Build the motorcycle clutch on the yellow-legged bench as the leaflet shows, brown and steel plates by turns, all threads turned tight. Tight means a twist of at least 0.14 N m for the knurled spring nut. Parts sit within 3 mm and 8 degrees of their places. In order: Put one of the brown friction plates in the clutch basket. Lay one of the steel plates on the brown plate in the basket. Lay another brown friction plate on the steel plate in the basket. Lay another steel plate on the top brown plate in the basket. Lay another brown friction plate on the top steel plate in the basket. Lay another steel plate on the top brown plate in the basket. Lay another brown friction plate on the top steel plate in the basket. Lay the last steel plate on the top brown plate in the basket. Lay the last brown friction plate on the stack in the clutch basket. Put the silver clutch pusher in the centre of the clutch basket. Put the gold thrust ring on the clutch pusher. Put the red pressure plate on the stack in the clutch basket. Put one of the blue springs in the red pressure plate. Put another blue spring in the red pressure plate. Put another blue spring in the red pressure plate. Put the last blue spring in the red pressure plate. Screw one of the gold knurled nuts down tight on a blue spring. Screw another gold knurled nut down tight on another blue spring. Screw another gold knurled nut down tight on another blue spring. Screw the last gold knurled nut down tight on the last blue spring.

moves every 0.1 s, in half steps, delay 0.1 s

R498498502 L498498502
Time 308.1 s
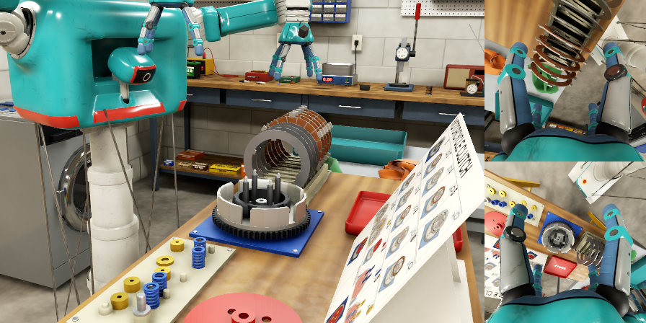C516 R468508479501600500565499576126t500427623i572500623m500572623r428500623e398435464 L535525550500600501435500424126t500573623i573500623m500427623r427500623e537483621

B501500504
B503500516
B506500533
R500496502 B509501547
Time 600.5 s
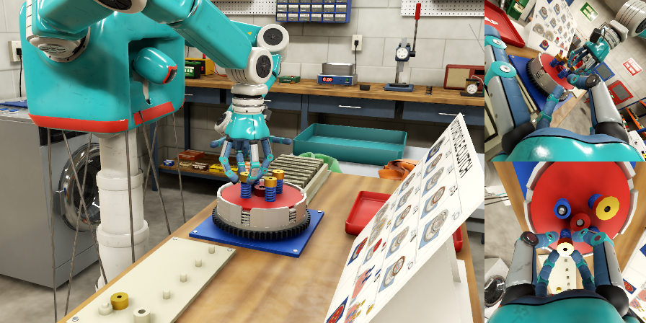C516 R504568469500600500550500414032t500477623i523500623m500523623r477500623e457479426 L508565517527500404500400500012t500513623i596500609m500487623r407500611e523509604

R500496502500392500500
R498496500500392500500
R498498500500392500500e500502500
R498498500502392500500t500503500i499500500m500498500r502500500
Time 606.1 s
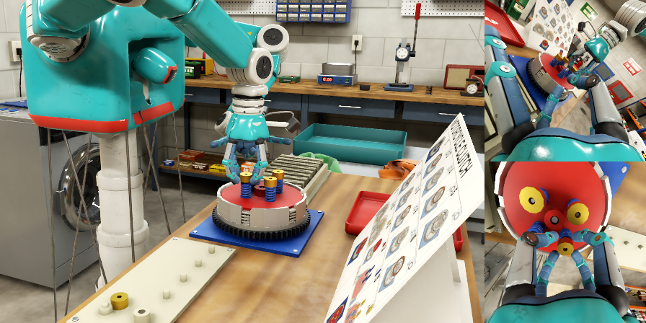C516 R504568469500600500438500422033t500477623i523500623m500523623r477500623e457477427 L508565517527500404500400500012t500513623i596500609m500487623r407500611e523509604

R498498500500390500500
R498498502500390500500i501500501
R498498500500392500500
R498498500502390502500e500504498
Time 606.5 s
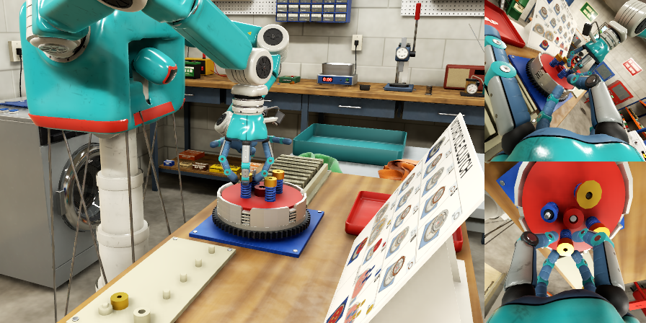C516 R504568469500600500516500401033t500477623i523500623m500523623r477500623e457479427 L508565517527500404500400500012t500513623i596500609m500487623r407500611e523509605

R498498500502390502500
R500496502500390500500
R498496500500390500500
R498498500500390500500e498502498
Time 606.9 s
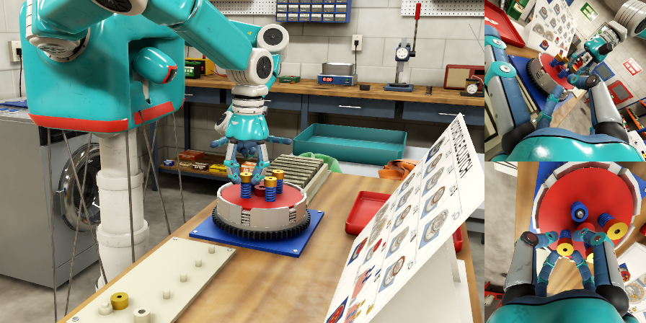C516 R504568469500600500584500445033t500477623i524500623m500523623r477500623e456480426 L508565517527500404500400500012t500513623i596500609m500487623r407500611e523509604

R498498500500390500500
R498498502502396502500t500505500i494500500m500497501r505500500
R498498500500416502500
R500498500500446500500t500505500i494500500m500496500
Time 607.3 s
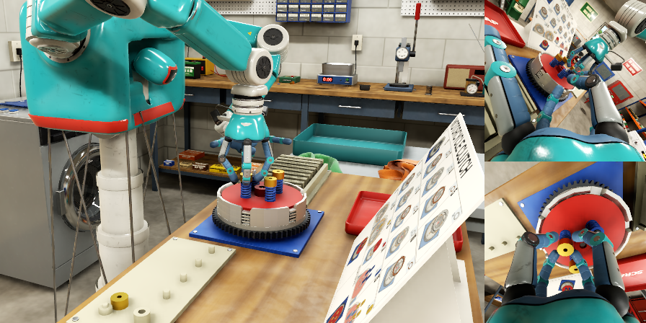C516 R504568469500600500599500517028t500480623i520500624m500522623r480500623e456481425 L508565517527500404500400500012t500513623i596500609m500487623r407500611e523509605

R498496502500494500500t500505500i494500500m500494500r505500500
R498496500500540500500t500505500i494500500m500494500r505500500
R498498500500578500500t500500499i499500499m500495500r503500500e502492504
R500498500500600498500t500504498i494500497m500496498r504500498
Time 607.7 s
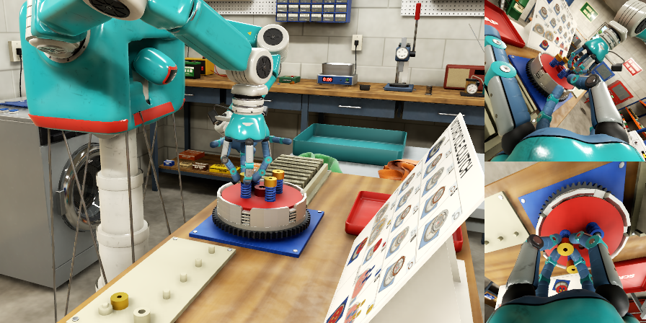C516 R504568469500600500600500494022t500483624i517500625m500518624r483500624e456481426 L508565517527500404500400500012t500513623i596500609m500487623r407500611e523509605

R500498500498608498500t500508496i487500493m500489494r510500495
R498498500500610500500t500513494i482500490m500484491r516500491e502494504
R498498500500610500500t500513494i481500490m500484491r517500491
R498496500498610500500i482500491r516500492
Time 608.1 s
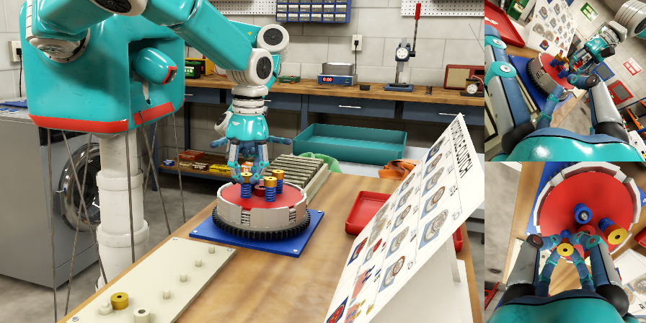C516 R504568469500600500564500423019t500484623i516500623m500516623r484500623e457479426 L508565517527500404500400500012t500513623i596500609m500487623r407500611e523509604

R498496500498610498500
R498496500500612498500e502488506
R498496500500610498500
R498498500498610500500
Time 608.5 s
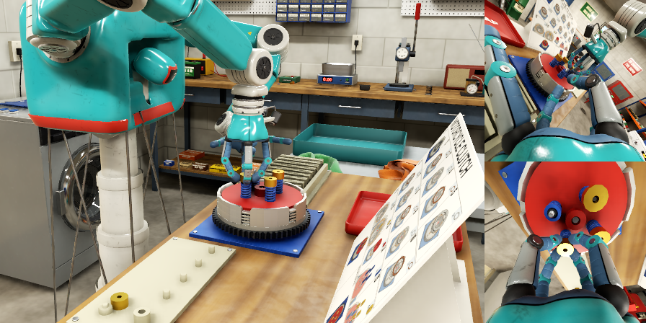C516 R504568469500600500486500401019t500484623i516500623m500516623r484500623e457478427 L508565517527500404500400500012t500513623i596500609m500487623r407500611e523509605

R498496500500610500500
R498496500500610500500e502490506
R498498500498610500500
R498498500498610500500
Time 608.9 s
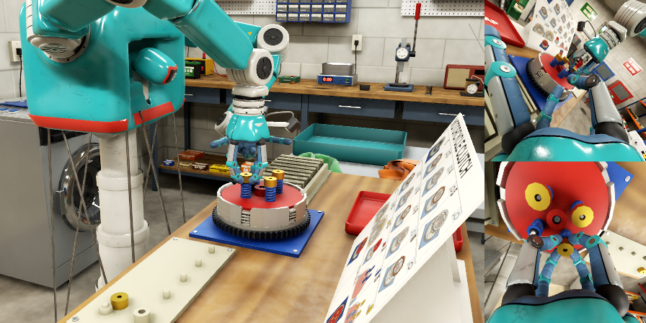C516 R504568469499600500417500444019t500484623i516500623m500516623r484500623e458476428 L508565517527500404500400500012t500513623i596500609m500487623r407500611e523509604

R498496500498610498500
R498496500498610498500e505490508
R498498500500610500500
R498498500500612500500
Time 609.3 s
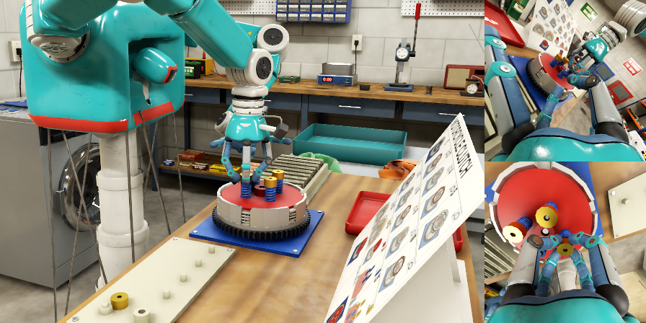C516 R504568469500600500403500524019t500484623i516500623m500517623r484500623e458474429 L508565517527500404500400500012t500513623i596500609m500487623r407500611e523509604

R498496500500612500500e505486510
R498496502498610500500
R498498502498610500500
R498498502500610498500
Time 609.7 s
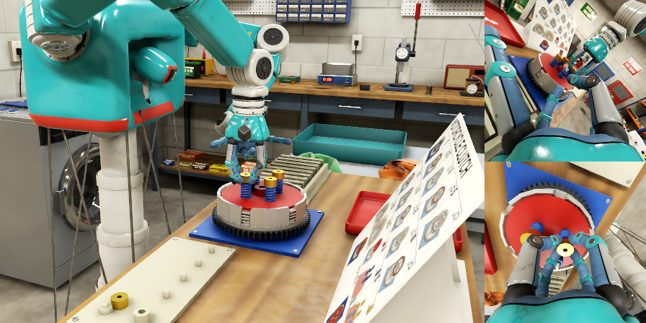C516 R504568469500600500453500588019t500484623i516500623m500516623r484500623e459472431 L508565517527500404500400500012t500513623i596500609m500487623r407500611e523509604

R498496500500610498500
R498496502500606500500t500508496i487499494m500489495r511499495e505484514
R498498502500594500500t500502499i496500499m500497499r504500499
R498498500500576500500t500499500i501500500m500501500r499500500
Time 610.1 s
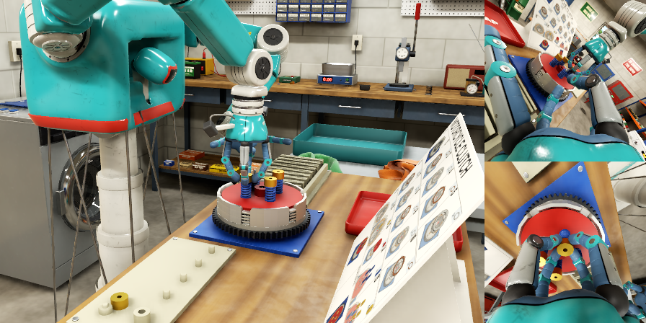C516 R504568469500600500528500596020t500484623i516500624m500517623r483500623e460469434 L508565517527500404500400500012t500513623i596500609m500487623r407500611e523509604

R498498500500542500500t500498500i502500500m500502500r498500500
Rt500497500i503500500m500503500r497500500
Rt500496500i505500500m500504500r496500500
R498498500500500500500t500495500i505500500m500505500r495500500
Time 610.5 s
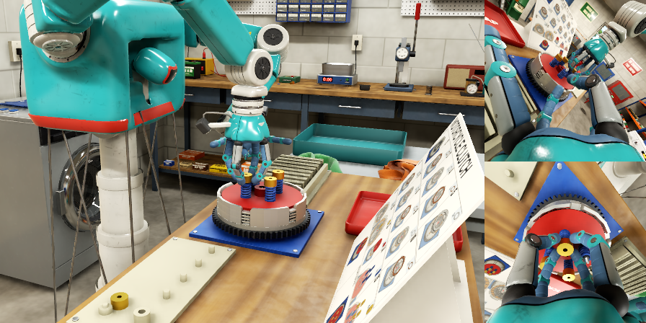C516 R504569469500600500546500589027t500480623i520500624m500520623r480500623e460468434 L508565517527500404500400500012t500513623i596500609m500487623r407500611e523509604

Rm500503500
R498496500500488500500i502500499
R500496500500458500500r496500501
R500498500500428500500
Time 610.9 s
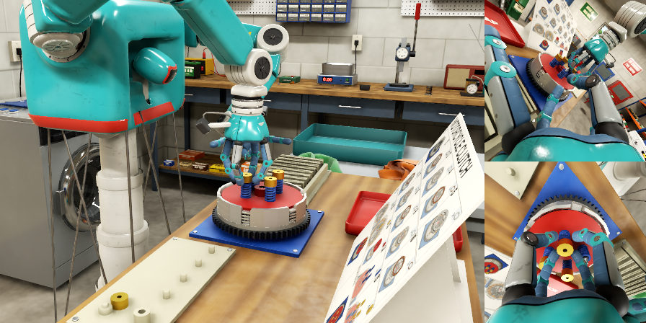C516 R504568469500600500533500594033t500476623i523500623m500523623r479500623e460469433 L508565517527500404500400500012t500513623i596500609m500487623r407500611e523509605

R500498502500406500500r496500501
R498498500500394500500r498500500
R498498500500392500500r500500499e497510492
R498498500500390502500r501500500
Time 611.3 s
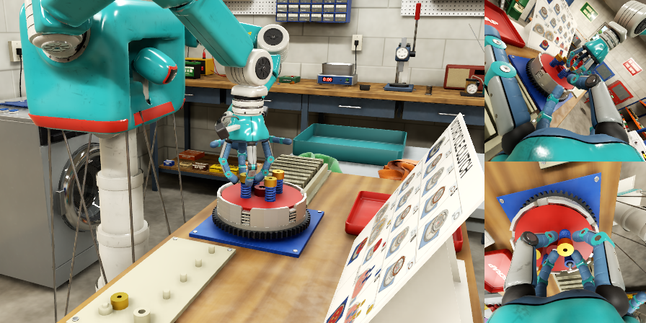C516 R504568469500600500459500591033t500476623i523500623m500523623r476500623e459471431 L508565517527500404500400500012t500513623i596500609m500487623r407500611e523509604

R498498500500390502500r501500500
R500496500502390500500
R498496500502390500500e498506496
R498498502500390500500
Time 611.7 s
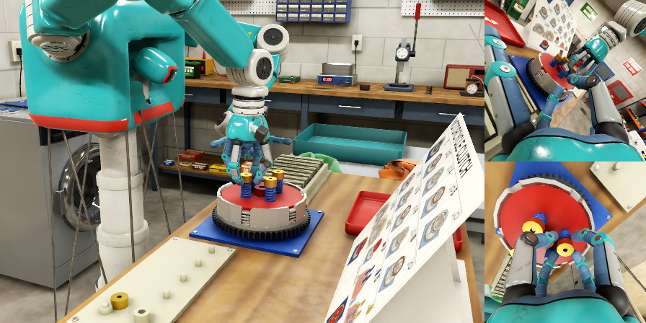C516 R504569469500600500405500531033t500476623i523500623m500523623r476500623e458474430 L508565517527500404500400500012t500513623i596500609m500487623r407500611e523509604

R498498502500390500500
R498498500500390500500
R498496498502390500500
R498496500502390500500
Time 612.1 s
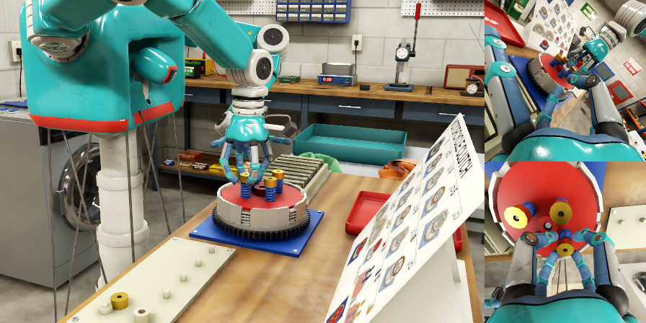C516 R504568469500600500413500450033t500476623i523500623m500523623r476500623e457476428 L508565517527500404500400500012t500513623i596500609m500487623r407500611e523509604

R498498500500390500500e500504498
R498498502500390500500
R500496502500390500500
R500498502500390502500
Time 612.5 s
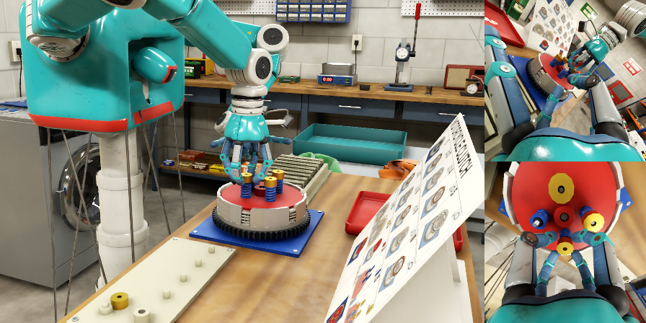C516 R504568469500600500479500402033t500476623i522500622m500523623r476500623e457478427 L508565517527500404500400500012t500513623i596500609m500487623r407500611e523509604

R500498500500390502500i501500501e500506498
R498498500502390500500
R498498500502390500500
R498498500500390502500
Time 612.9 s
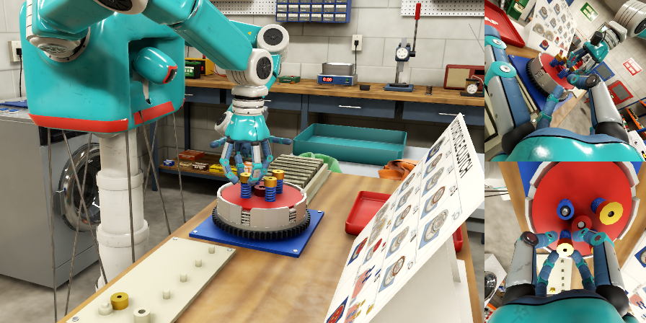C516 R504569469500600500558500418033t500476623i524500623m500523623r476500623e457480426 L508565517527500404500400500012t500513623i596500609m500487623r407500611e523509604

R498496500500390500500e500502500
R498498500500390500500
R500496502502388500500
R500500502500398502500t500506500i494500500m500496501r505500500
